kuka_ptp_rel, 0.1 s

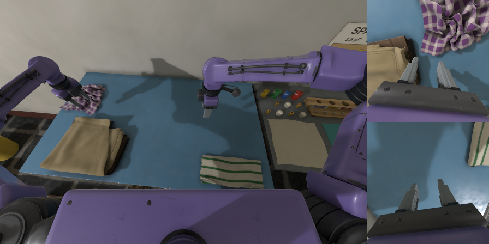R joints 120 32 59 108 -46 -83 0, 458 -101 951, 0 0 -100, -100 0 0, 46. L joints 91 70 83 76 -61 -95 -81, 543 511 905, 7 2 -100, 90 -43 5, 46. Torso joints 738. Base. Head 0 60. Camera 117 0 1437, 50 0 -87, 0 -100 0

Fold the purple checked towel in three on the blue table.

R: PTP_REL {A1 0.02, A2 0.05, A3 -0.01, A4 0.07, A5 -0.02, A6 0.01, A7 0.01}
L: PTP_REL {A1 -1.35, A2 -1.12, A3 -0.27, A4 -2.59, A5 0.68, A6 1.46, A7 -4.30}
L: GRIP(43.1)
